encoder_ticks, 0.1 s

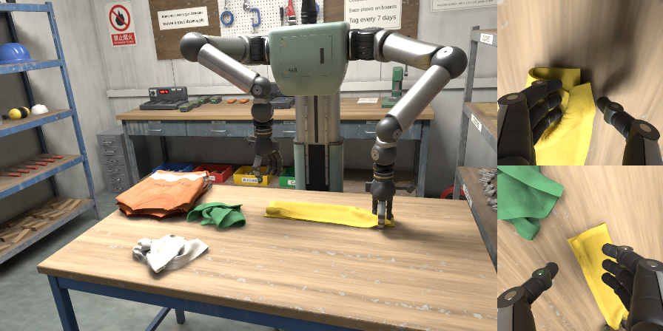R joints 101 22 -123 114 -59 -2 20, 432 -97 955, 0 0 -100, -93 36 0, 60, tips 0 -40 145, 23 38 147, 0 38 146, -23 38 147. L joints 81 47 -121 97 -53 -11 -43, 461 298 826, 0 0 -100, 100 -1 0, 47, tips 0 32 144, 23 -32 147, 0 -33 147, -23 -33 147. Torso joints 851. Base. Camera 1663 291 1449, -89 -33 -33, -32 94 -8
3193,2297,650,3347,1371,2020,2273,60,0,-40,145,23,38,147,0,38,146,-23,38,147,2965,2588,674,3153,1444,1927,1562,47,0,32,144,23,-32,147,0,-33,147,-23,-33,147,851,0,0,2048

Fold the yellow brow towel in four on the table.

3193,2296,650,3347,1371,2020,2274,60,0,-40,145,23,38,147,0,38,146,-23,38,147,2965,2588,674,3153,1445,1926,1562,38,0,24,142,23,-28,146,0,-28,146,-23,-28,146,851,0,0,2048
